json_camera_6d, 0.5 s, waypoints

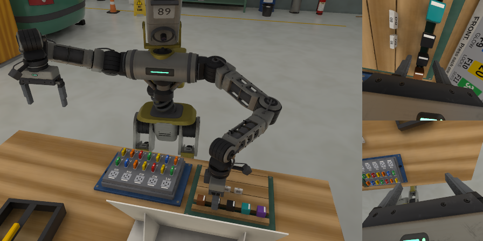R -448 -64 956, -1 84 55, -99 -8 9, 110. L 117 263 956, -2 84 54, -23 53 -82, 55. Base. Camera 790, 1 -84 -55
{"right": {"position": [-0.448, -0.064, 0.956], "rotation": [-0.119, 0.541, -0.832, -0.993, -0.076, 0.093], "gripper": 0.110}, "left": {"position": [0.117, 0.263, 0.956], "rotation": [0.973, 0.138, -0.184, -0.229, 0.527, -0.818], "gripper": 0.055}, "base": [0.000, 0.000, 0.000]}

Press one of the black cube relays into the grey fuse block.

{"right": {"position": [-0.448, -0.064, 0.956], "rotation": [-0.119, 0.542, -0.832, -0.993, -0.076, 0.093], "gripper": 0.110}, "left": {"position": [0.116, 0.273, 0.963], "rotation": [0.973, 0.139, -0.184, -0.230, 0.527, -0.818], "gripper": 0.000}, "base": [0.000, 0.000, 0.000]}
